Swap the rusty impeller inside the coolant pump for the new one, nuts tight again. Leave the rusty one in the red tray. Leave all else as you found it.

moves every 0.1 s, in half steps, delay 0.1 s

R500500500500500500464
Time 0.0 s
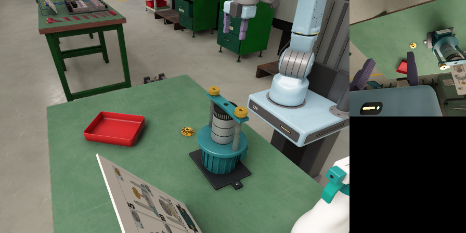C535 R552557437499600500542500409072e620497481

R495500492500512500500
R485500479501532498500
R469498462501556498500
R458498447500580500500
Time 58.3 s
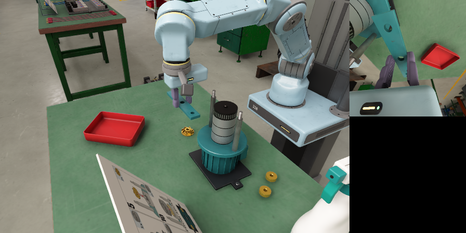C535 R501586386500600500410500457026e572536425

R467598536e479528492
R469598535
R473600530
R479604526
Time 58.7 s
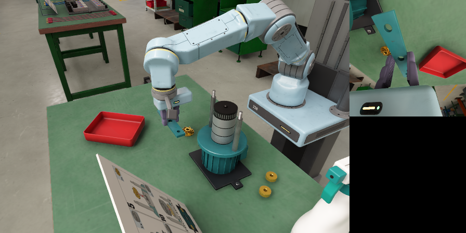C535 R493608394500600500410500457026e567542424

R485598518
R491586512
R499558504
R500534500
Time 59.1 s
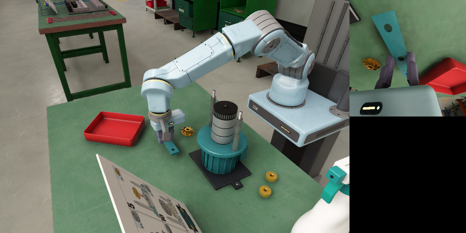C535 R489629398500600500410500457026e561550422

R500514500
hold
hold
R500504500500500500510
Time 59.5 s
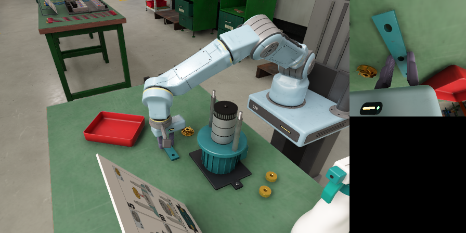C535 R489633398500600500410500457026e561552421

R500504500500500500506
hold
hold
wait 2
R498484499
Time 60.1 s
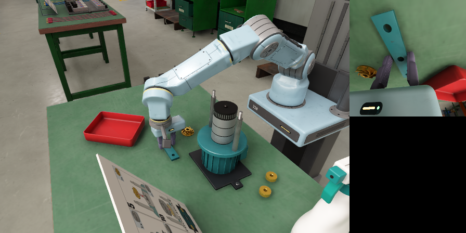C535 R489634398500600500410500457033e561552421

R498460499500500500534
R501426498
R507402494
R510390491
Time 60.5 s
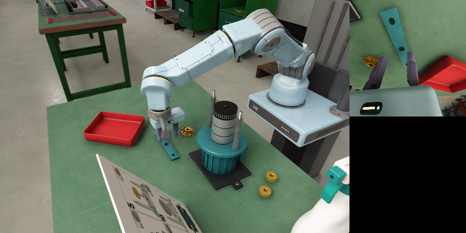C535 R489622397500600500410500457050e562549423

R513390490
R515388489
R518390488
R526394482
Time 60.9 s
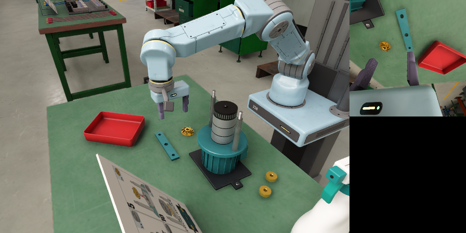C535 R492598395500600500410500457067e566540426

R535400477
R549410467
R563422460
R577442450
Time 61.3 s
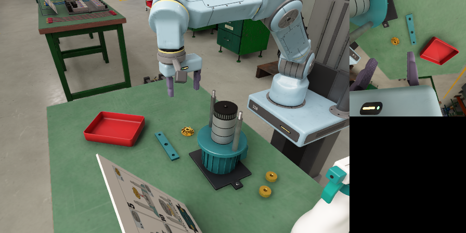C535 R501577390500600500410500457067e572534428

R585464447
R590494445
R584516449
R556532466
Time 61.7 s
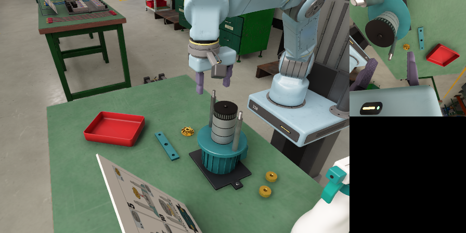C535 R520572378500600500410500457067e585527425

R530538484
R511526494
hold
hold
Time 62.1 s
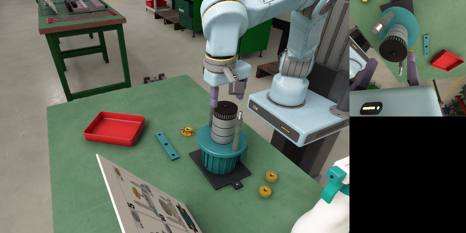C535 R526578374500600500410500457067e591525423

hold
hold
R497518501
R499534502
R504536501
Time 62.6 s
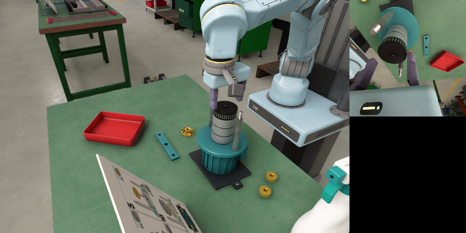C535 R525580375500600500410500457067e591525422

R506526502
R503514503
hold
hold
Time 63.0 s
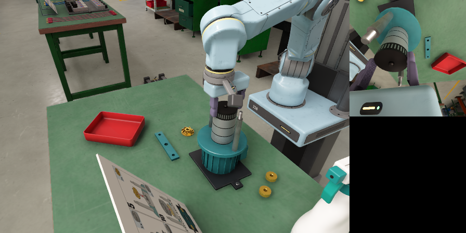C535 R526585375500600500410500457067e592526422

R501500498500500500460
R500500500500500500460
R500500500500500500460
R500500500500500500460
R500500500500500500490
